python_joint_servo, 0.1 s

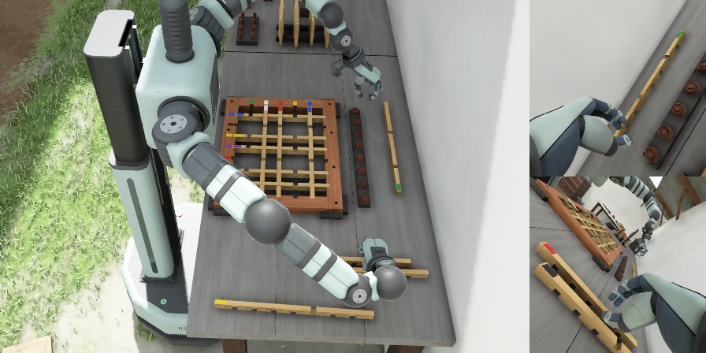R joints 97 49 28 48 -48 -80 -80, 514 -352 61, -1 27 -96, 0 96 27, 17, tips 13 24 104, 20 54 105, 5 55 106, -8 34 55. L joints 124 41 47 107 42 11 -39, 554 199 104, 0 0 -100, -98 19 0, 17, tips 12 -25 104, 20 -54 105, 6 -54 105, -8 -34 56. Torso joints 637. Base. Camera 292 -1046 1160, -2 65 -76, 100 4 1
right.servo_j([1.696, 0.854, 0.494, 0.834, -0.832, -1.402, -1.391])
right.gripper.move(0.017)
right.move_thumb(0.013, 0.024, 0.104)
right.move_index(0.020, 0.054, 0.105)
right.move_middle(0.005, 0.055, 0.106)
right.move_ring(-0.008, 0.034, 0.055)
left.servo_j([2.164, 0.722, 0.828, 1.871, 0.727, 0.188, -0.677])
left.gripper.move(0.017)
left.move_thumb(0.012, -0.025, 0.104)
left.move_index(0.020, -0.054, 0.105)
left.move_middle(0.006, -0.054, 0.105)
left.move_ring(-0.008, -0.034, 0.056)
torso.move(0.637)
base.move(0.000, 0.000, 0.000)

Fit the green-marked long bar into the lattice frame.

right.servo_j([1.668, 0.849, 0.516, 0.814, -0.820, -1.405, -1.410])
right.move_thumb(0.012, 0.025, 0.104)
right.move_middle(0.005, 0.054, 0.106)
right.move_ring(-0.008, 0.034, 0.056)
left.servo_j([2.073, 0.505, 0.873, 1.727, 0.754, 0.212, -0.510])
left.move_index(0.020, -0.054, 0.106)
